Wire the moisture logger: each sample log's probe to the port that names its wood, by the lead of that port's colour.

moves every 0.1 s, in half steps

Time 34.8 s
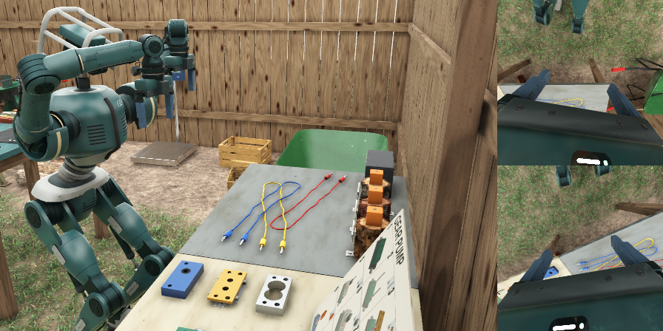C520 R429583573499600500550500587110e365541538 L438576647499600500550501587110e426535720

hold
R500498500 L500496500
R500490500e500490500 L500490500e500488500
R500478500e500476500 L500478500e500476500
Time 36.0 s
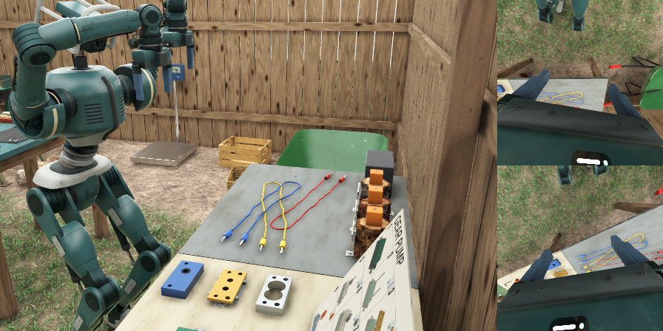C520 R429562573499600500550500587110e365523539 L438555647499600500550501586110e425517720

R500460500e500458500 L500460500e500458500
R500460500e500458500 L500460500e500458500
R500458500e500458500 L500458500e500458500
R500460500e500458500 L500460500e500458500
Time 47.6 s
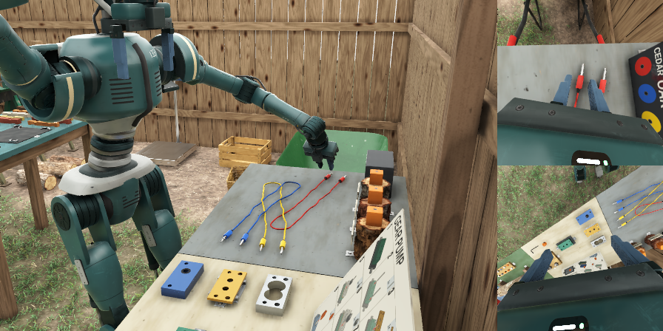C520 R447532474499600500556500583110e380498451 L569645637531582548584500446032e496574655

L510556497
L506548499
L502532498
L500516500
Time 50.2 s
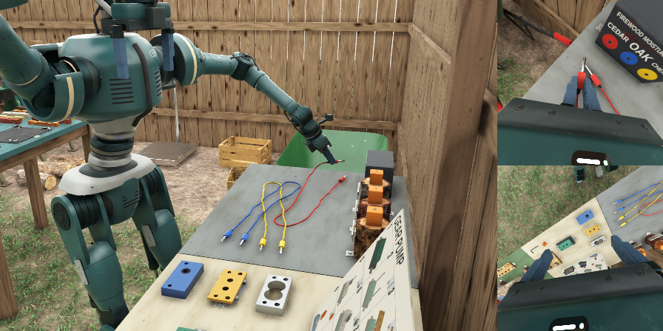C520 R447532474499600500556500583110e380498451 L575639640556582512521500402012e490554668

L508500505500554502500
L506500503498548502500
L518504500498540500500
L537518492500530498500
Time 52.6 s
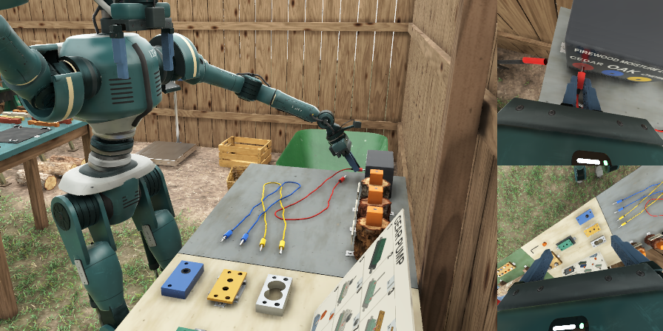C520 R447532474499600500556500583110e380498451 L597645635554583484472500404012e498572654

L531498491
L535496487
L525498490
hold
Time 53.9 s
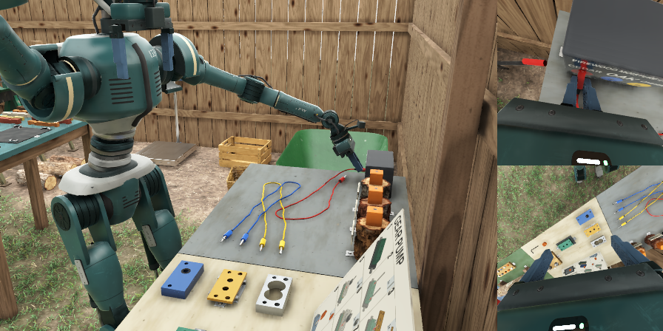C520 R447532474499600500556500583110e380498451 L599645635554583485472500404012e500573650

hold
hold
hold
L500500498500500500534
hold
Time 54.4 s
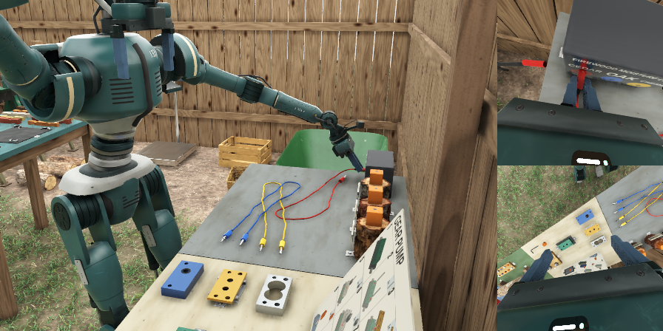C520 R447532474499600500556500583110e380498451 L599645634555582484473500404015e499573651

hold
hold
hold
hold
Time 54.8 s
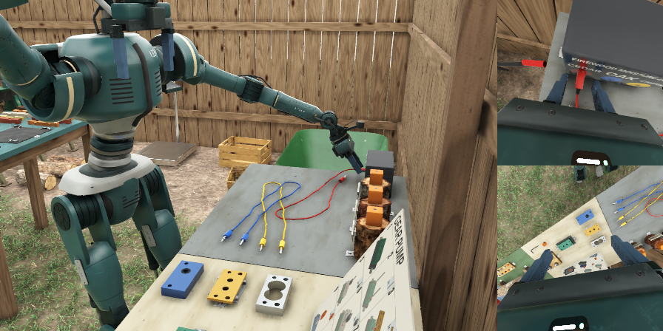C520 R447532474499600500556500583110e380498451 L599645634555582484472500404046e499573651

L498496502
L487482505
L477466510500498500500
L465452513500488500500
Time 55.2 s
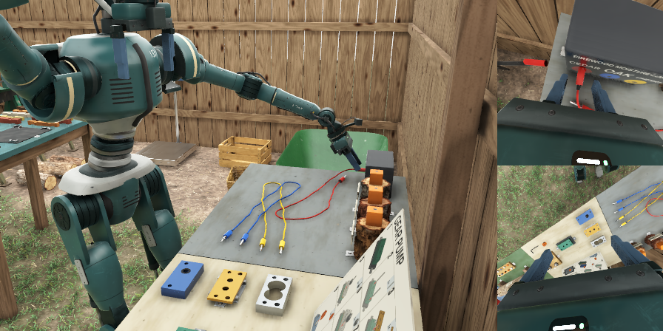C520 R447532474499600500556500583110e380498451 L597641635555582485473500404046e497570656

L457452510500474500500
L464474500500460502500
L477500494500446502500
L487510491500440500500
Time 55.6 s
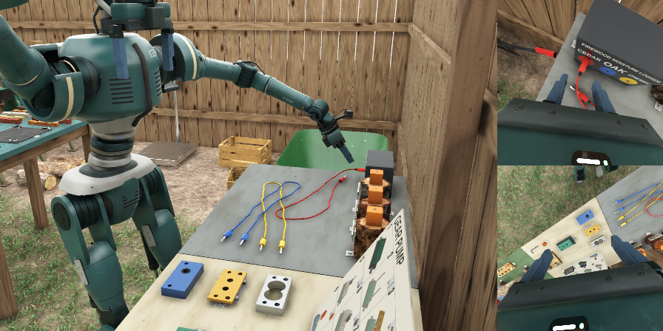C520 R447532474499600500556500583110e380498451 L589635636557582500500500400046e494562662

L487510491500440498500
L485510490500440498500
L483510490500440500500
L481512490500440500500
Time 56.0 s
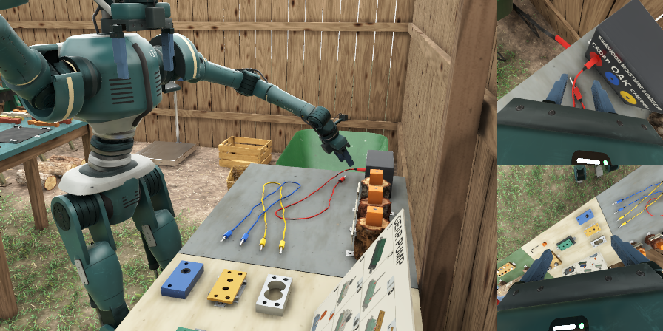C520 R447532474499600500556500583110e380498451 L586638633552582525542500409046e497569656

L481512490500440500500
L481510490500446500500
L483508490500452500500
L487508493500464500500
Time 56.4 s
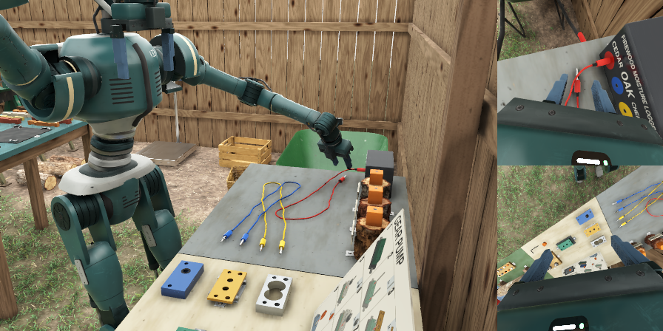C520 R447532474499600500556500583110e380498451 L582640632540582541572500430046e500576647

L490506495500476500500
L496502500500488500500
L498500498500496500500
hold
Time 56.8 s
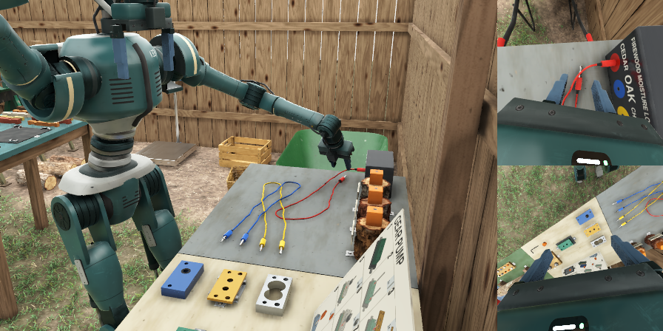C520 R447532474499600500556500583110e380498451 L581641631533582547582500443046e501578644

hold
L502518500500498500476
L502534498500496500500
L502546496500496500500
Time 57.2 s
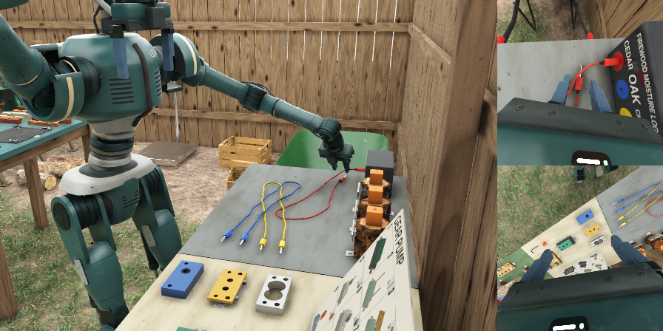C520 R447532474499600500556500583110e380498451 L581644631532582548583500444032e502579642

L502548496500496500500
L502542498
L502528498
L500514500
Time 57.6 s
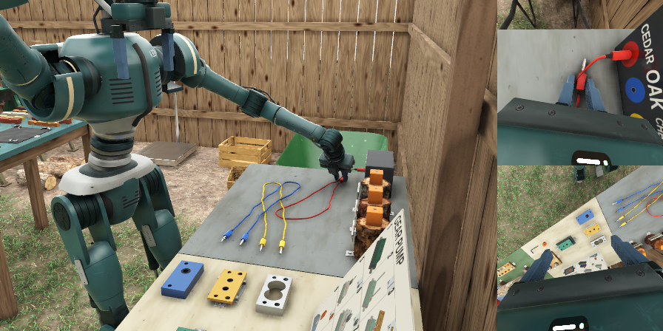C520 R447532474499600500556500583110e380498451 L581653630531582548584500446022e502583637

hold
hold
hold
hold
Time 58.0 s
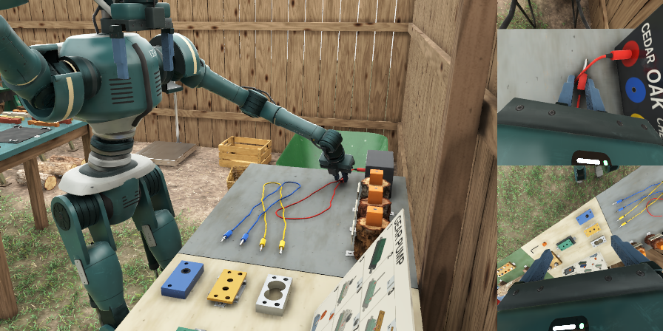C520 R447532474499600500556500583110e380498451 L581653630531582549584500445022e502583637

L498504498498500500478
Le504492502
hold
L500502500
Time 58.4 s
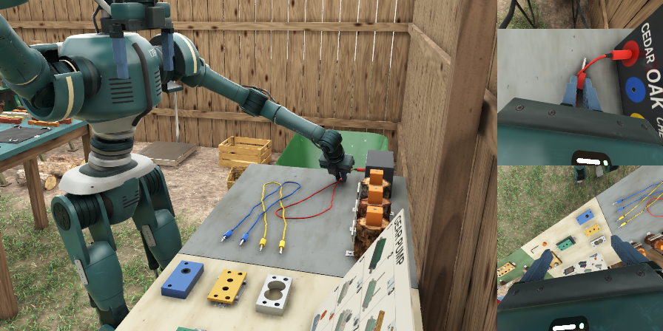C520 R447532474499600500556500583110e380498451 L581653630532582548584500445013e502582637

L498488500
L498472500e504482517
L500464502
L500468500
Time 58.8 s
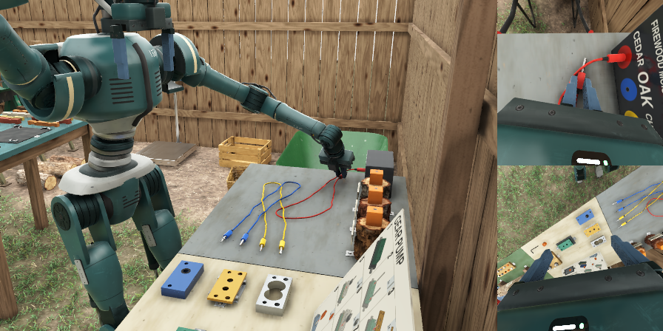C520 R447532474499600500556500583110e380498451 L581648630531582548584500445013e503579640

L500482500
hold
L500498500
hold
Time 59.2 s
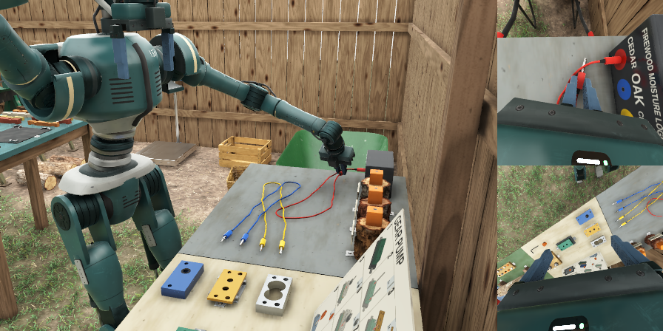C520 R447532474499600500556500583110e380498451 L581646630531582548584500445013e503578641

L500494500
L500476500
L499454494498498502500
L494442463487488509500
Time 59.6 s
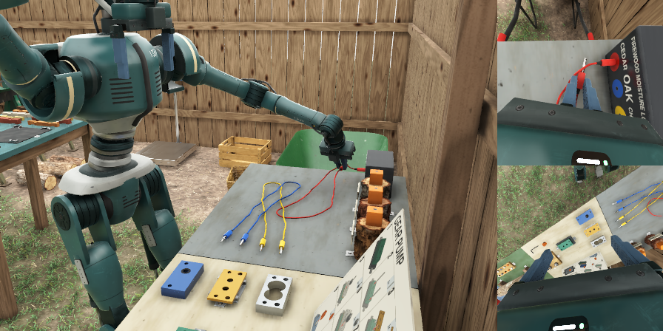C520 R447532474499600500556500583110e380498451 L581639629530583547585500447013e503576642

L485440426477480514500
L482448394466474519500
L480458379460470520500
L478464375456468518500
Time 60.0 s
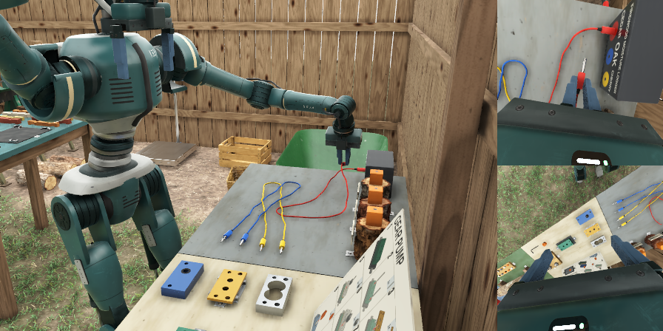C520 R447532474499600500556500583110e380498451 L577629606510596527594500465013e508574633

L480466375454468516500
L482464374453466511500
L482462372453466509500
L484460372451468507500
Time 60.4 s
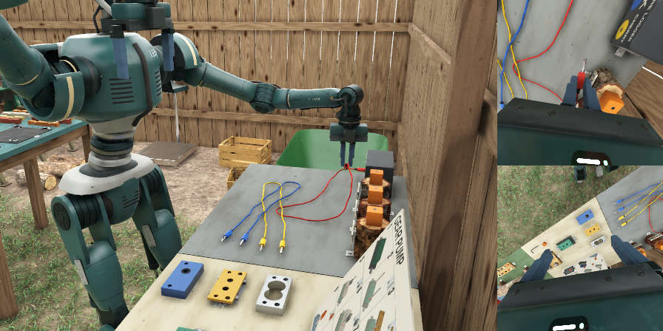C520 R447532474499600500556500583110e380498451 L573621579499600493599500490013e511575623

L486460372451468503500
L488458372452468499500
L488458372452468497500
L490456374450468493500
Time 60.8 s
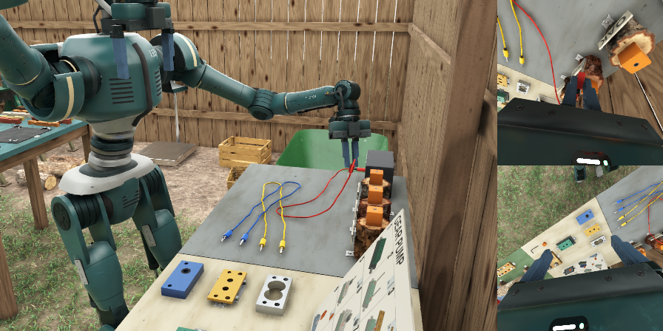C520 R447532474499600500556500583110e380498451 L571612551506591459599500514013e510579617

L492454375451468491500
L492454375453468489500e475544463
L494454377453468485500e472546455
L498458381457468484500
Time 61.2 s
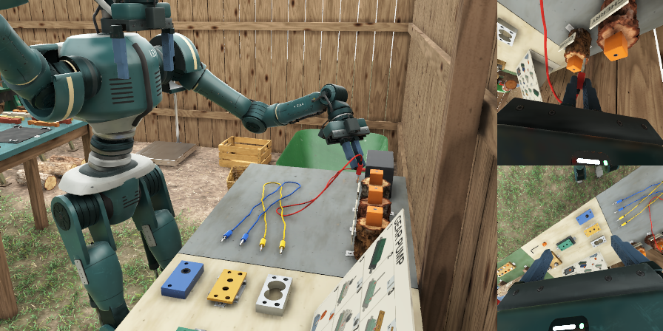C520 R447532474499600500556500583110e380498451 L570602525527571435593500538013e505588609

L503464388461472484500
L514484403475482487500
L524506422489492493500
L526514442496496498500
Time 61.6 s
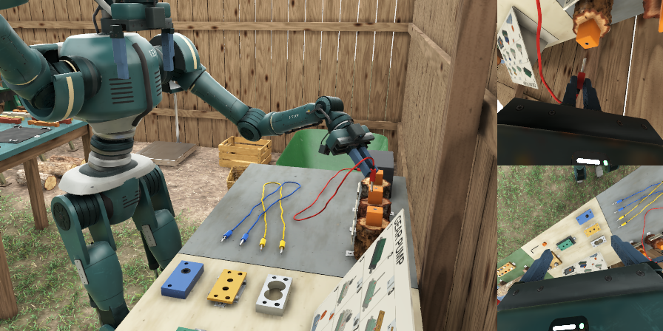C520 R447532474499600500556500583110e380498451 L573599507539558428588500548013e502591596

L520516462
L512510481
hold
hold
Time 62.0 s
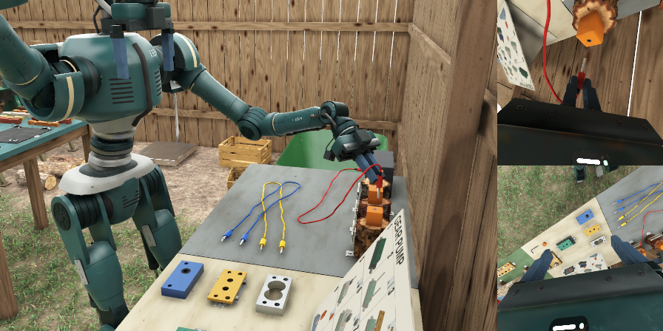C520 R447532474499600500556500583110e380498451 L576602501540558429587500549013e502589591

hold
hold
hold
L500502502
